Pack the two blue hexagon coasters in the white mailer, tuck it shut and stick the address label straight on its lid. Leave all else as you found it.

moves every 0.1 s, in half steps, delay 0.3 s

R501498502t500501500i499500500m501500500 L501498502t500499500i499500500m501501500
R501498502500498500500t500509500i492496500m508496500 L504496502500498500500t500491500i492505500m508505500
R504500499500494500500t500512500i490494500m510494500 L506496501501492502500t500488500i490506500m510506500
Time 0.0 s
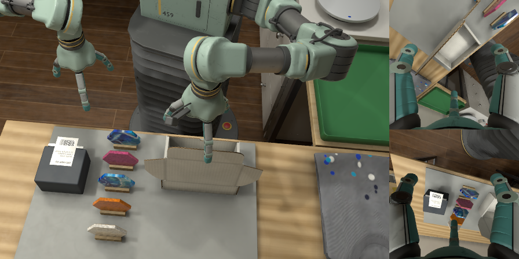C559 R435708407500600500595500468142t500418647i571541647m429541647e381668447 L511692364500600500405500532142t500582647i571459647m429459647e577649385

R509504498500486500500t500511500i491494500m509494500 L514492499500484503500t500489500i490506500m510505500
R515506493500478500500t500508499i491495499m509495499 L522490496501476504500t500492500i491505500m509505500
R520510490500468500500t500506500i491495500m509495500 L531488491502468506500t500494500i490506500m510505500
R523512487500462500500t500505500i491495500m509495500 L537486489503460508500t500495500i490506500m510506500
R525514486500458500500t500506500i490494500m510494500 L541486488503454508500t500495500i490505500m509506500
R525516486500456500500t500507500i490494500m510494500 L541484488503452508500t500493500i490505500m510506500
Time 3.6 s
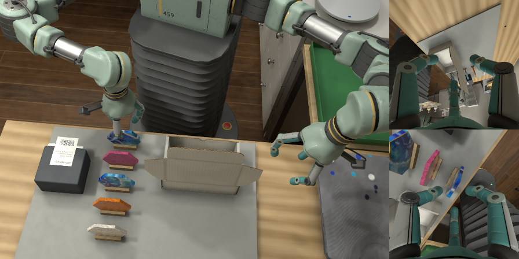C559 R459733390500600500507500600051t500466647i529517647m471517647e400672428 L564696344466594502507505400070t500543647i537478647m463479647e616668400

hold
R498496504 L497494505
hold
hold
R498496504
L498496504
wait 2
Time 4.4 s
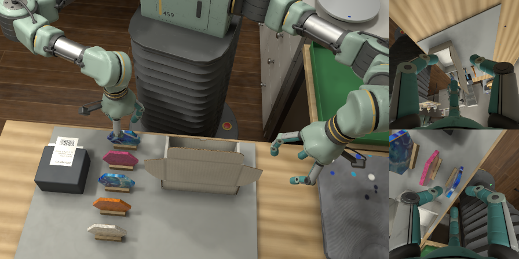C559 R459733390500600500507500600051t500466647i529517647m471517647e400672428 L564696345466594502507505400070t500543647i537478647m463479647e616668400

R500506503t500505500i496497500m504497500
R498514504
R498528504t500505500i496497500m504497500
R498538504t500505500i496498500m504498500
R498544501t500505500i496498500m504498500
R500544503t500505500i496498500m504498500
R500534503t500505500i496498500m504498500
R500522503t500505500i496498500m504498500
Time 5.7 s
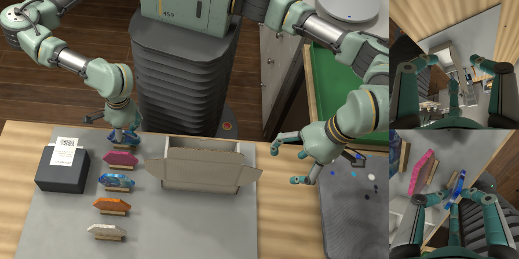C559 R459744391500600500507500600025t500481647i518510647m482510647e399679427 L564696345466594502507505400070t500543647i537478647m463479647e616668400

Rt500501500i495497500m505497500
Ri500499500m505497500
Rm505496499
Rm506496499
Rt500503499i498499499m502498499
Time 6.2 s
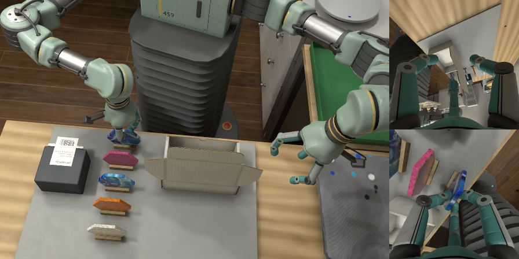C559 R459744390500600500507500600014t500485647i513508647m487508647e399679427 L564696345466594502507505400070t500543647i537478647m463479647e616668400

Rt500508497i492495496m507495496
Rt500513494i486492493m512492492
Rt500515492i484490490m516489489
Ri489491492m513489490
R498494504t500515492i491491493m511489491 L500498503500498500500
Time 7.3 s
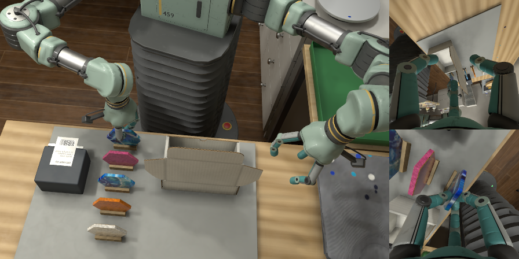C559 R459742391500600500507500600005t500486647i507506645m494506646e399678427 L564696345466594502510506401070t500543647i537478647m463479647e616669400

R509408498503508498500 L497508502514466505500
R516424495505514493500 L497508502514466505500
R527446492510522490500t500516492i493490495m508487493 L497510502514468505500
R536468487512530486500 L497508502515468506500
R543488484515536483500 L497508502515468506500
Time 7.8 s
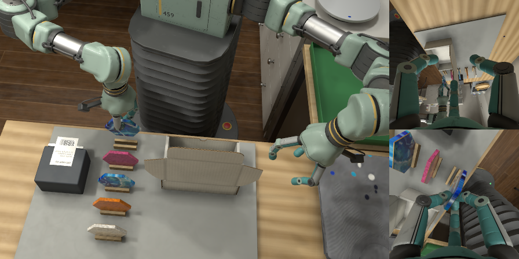C559 R460726390501600501510499600004t500486647i507505645m494505645e401667428 L563698345463593503530516406070t500543647i537478647m463479647e617671400

R546498481515540483500 L497508502515466506500
R548506480516542482500 L498508504514466505500
R549506482515542480500i495490495m508486492e527550476 L498508504514466505500
R549506482515542480500 L495508504514468505500
R548506483515542480500 L494510505517468505500
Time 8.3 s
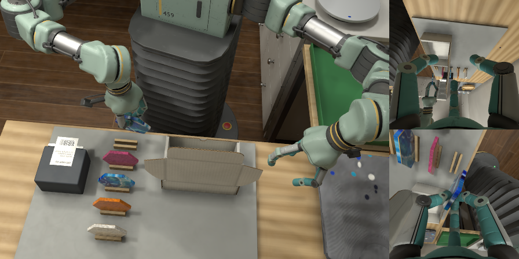C559 R469721387512599509531488594004t500486647i507505645m494505646e406670424 L563701345458591504551527418070t500543647i537478647m463479647e618674401

R549506482515542480500t500517491m507486493 L491510505517468505500
R549506482515542480500 L492512503518468504500
R550506483515542480500 L490512503518468504500
R549506485516542482500i496490496m506486493 L490512503519468505500
R549506485516542482500 L490512503519468505500
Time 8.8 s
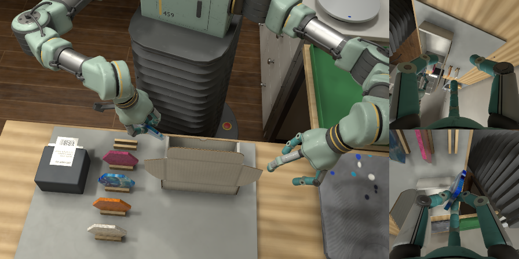C559 R480723383529595514555471578005t500485647i507505645m494505646e411680420 L562703345454589504567537436070t500543647i537478647m463479647e619677401

R550506483515542480500 L491512505518468504500
R549506482514542482500 L491512505518470504500
R548506483514542482500 L489512506517470505500
R549506485515542480500i497489496m506487493 L490514503518468506500
R549506485515542480500 L490512503518468506500
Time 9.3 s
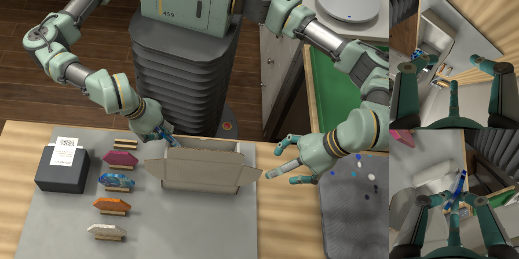C559 R491724378546588513571455554005t500485647i508505645m494505646e415690418 L560706345451587505578547459070t500543647i537478647m463479647e619680402

R550508483515542480500 L491512505518470504500
R550506483516542482500 L491510505515474503500
R549506485516542482500 L492508503512478503500
R546506487516540482500 L495504504510484503500
R543504487512536483500t499518490 L497502502
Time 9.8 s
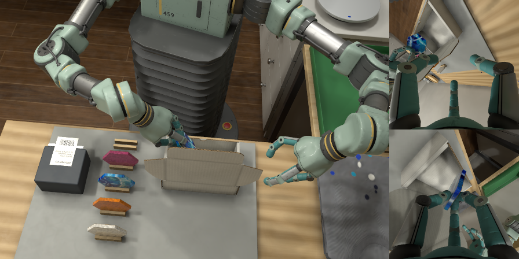C559 R502726374560580506576441526005t500485647i508504645m494504646e419701418 L558710345446584504583553484070t500543647i537478647m463479647e620683402

R535504490510530487500 L498498504503496500500
R525502493507522489500 L497498502500498500500
R516500498505514493500
hold
hold
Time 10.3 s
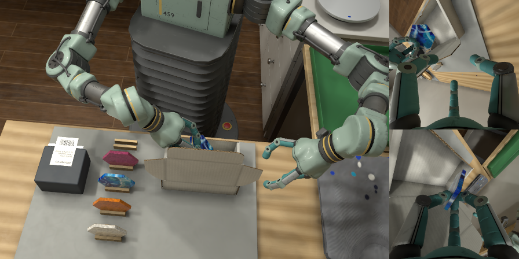C559 R511728370569572497572431499005t500485647i508504645m494504646e423709419 L558711345445583504583555494070t500543647i537478647m463479647e620684403

hold
hold
R502506503
R510518503
R518540501
R526558500
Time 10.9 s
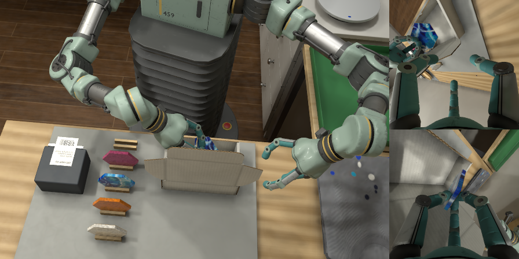C559 R513728370570571495571429495005t500485647i508504645m494504646e424710419 L557711345445583504583555495070t500543647i537478647m463479647e621684403

R530570499e533546507
R531570501e535548508
R524562501
R515550503
R507532502 L498496504
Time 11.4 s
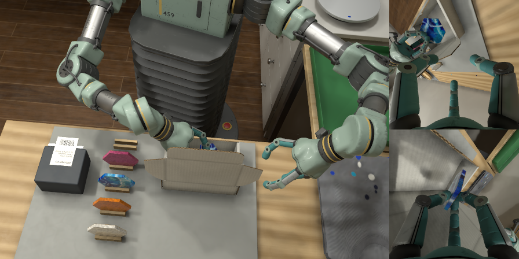C559 R519740369570571496571429495005t500485647i508504645m494504646e429718420 L558711345445583504583555495070t500543647i537478647m463479647e621684403

R501520504
hold
hold
hold
R500500503t500514493i497494497m505491496
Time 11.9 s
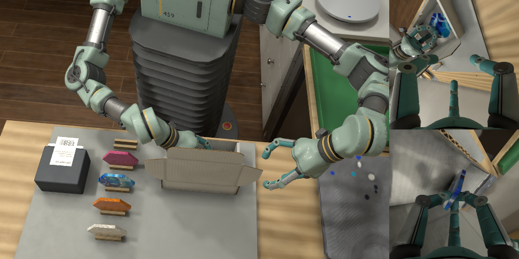C559 R521748369570571495571429495005t500485647i508504645m494504646e431722421 L557711345445583504583555495070t500543647i537478647m463479647e620684403

R498504501500500503500t500505498i499497499m501497499
R498510501501500507500t500499500i501500500m499500500
R500514503500500510500t500498500i502501500m498501500
R500518503501500514500t500497499i504502500m497502499
R498522504501500517500t500497499i505502500m496502500
R494520502501500517500t500490499i512506501m486507501
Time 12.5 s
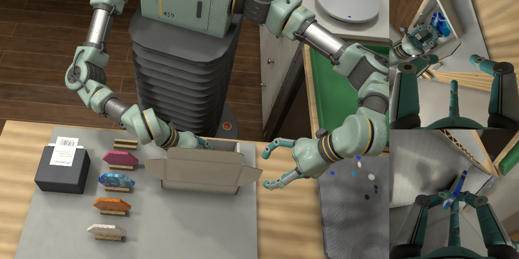C559 R520749369569572495572431495007t500483648i508505645m493505646e432722421 L557711345445583504583555495070t500543647i537478647m463479647e621684403

R490516503501500517500t500483498i515509501m482509501
R482508504501500517500t500484498i513508501
R477500506500500516500t500488498
R472484507500500516500
R469466509501500514500t500504501
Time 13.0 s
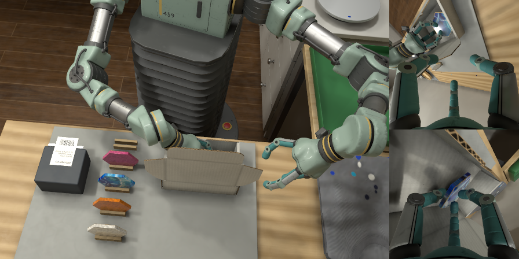C559 R519754369560580496580440494037t500468646i521512646m479512646e433719419 L558711345445583504583555495070t500543647i537478647m463479647e621684403

R467442510501498514500t500508501
R466426512500496513500
R463416514497490512500
R457418516495482514500
R450424517493472513500
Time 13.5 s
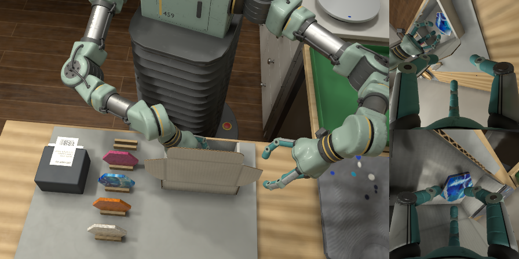C559 R513749370551586497586449495047t500466646i526515646m473515646e430710417 L557711345445583504583555495070t500543647i537478647m463479647e621684403

R444434519493464513500
R440444517491458512500
R437450517491454512500
R433458515490454513500
R430464514490454513500
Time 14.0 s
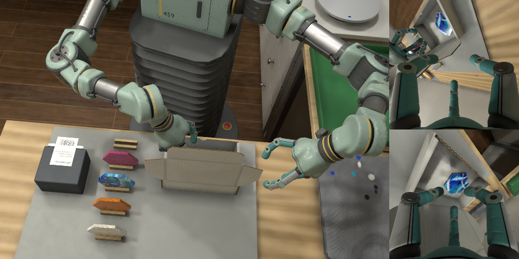C559 R503734373543590501590457511046t500469646i526515646m473515646e423694416 L558711345445583504583555495070t500543647i537478647m463479647e621684403

R426472512489454511500
R425478511490454510500
R421484509489454511500
R421488509490454513500
R424490504490454513500
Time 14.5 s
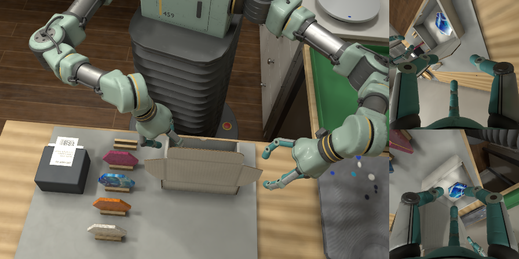C559 R489726376533594506584467543046t500469646i526515646m473515646e416683418 L558711345445583504583555495070t500543647i537478647m463479647e621684403

R428490496490454513500
R434492483490456513500
R440496468490456513500
R447498455489454511500
R454500445489454511500
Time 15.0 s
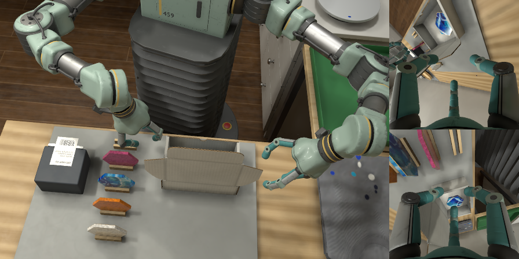C559 R473724376522597509567478571046t500469646i526515646m473515646e410675421 L557711345445583504583555495070t500543647i537478647m463479647e621684403

R458502436489454511500
R461504437487454513500
R464510442487454513500
R470518452487454513500
R477526464489458511500
